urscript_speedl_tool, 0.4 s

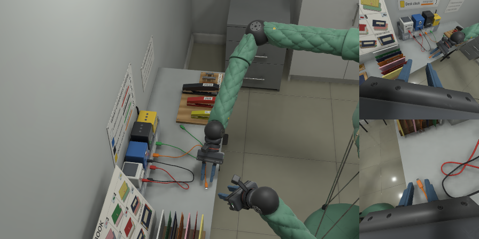R 69 1687 1256, -17 72 -68, -97 0 24, 29. L 123 1412 989, -51 62 60, 76 0 66, 36. Base. Camera 1724, -2 72 69, 100 3 0

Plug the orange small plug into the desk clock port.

speedl(in_tool([-0.001, 0.003, 0.011, 0.17, -0.04, -0.17]), a=5) # right
rq_move(188) # right
speedl(in_tool([0.000, 0.001, 0.000, 0.00, 0.00, 0.00]), a=5) # left
rq_move(171) # left
set_base([0.000, 0.000, 0.000])
